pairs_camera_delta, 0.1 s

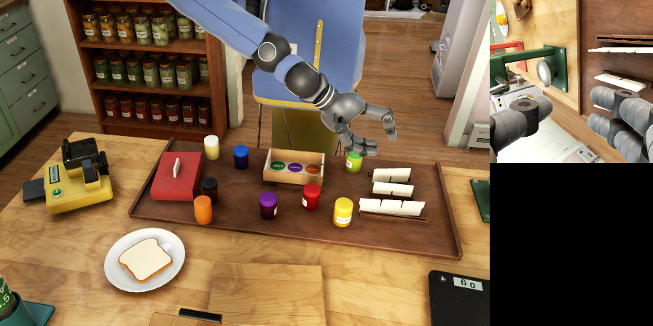R 338 -58 1052, 79 51 35, -59 47 66, 38, tips 0 -31 176, 15 29 178, -15 29 178. Base. Camera 1714, -3 -78 -62

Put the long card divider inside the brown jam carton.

position x=+6 y=+10 z=+3 rotation rx=+6.7 ry=+2.9 rz=+5.7 grip=+4 thumb thumb_x=+0 thumb_y=-2 thumb_z=+1 index index_x=+0 index_y=+2 index_z=+1 middle middle_x=+0 middle_y=+2 middle_z=+1 | base forward=+0 left=+0 turn_left=+0.0
